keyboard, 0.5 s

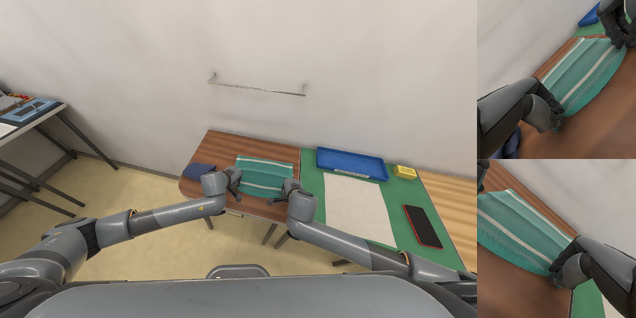R 198 623 306, 3 100 9, 23 -9 97, 0, tips 16 35 125, 24 51 125, 6 51 126, -13 48 121. L -12 624 354, 3 100 7, -45 8 -89, 0, tips 17 -32 124, 24 -49 125, 6 -49 124, -13 -48 121. Base. Head -2 52. Camera 1442, 0 78 62, 100 0 0

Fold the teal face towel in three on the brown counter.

R> d8 r47 w23 k5 q2 thumb 1 4 -4 index 0 -3 -2 middle 0 -2 0 L> d5 r45 w23 k5 e1 j2 x1 thumb 2 -11 -8 index 0 7 -4 middle 0 4 -1
